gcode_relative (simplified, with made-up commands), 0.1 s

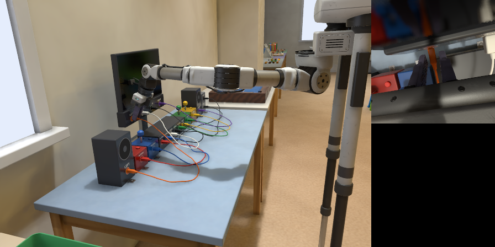R 968 108 161, 43 0 -90, 0 -100 0, 23. Base. Camera 308 1210 500, 34 -89 -29, -94 -34 -6

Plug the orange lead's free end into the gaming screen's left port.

G91 G1 X-9.5 Y-0.1 Z5.6
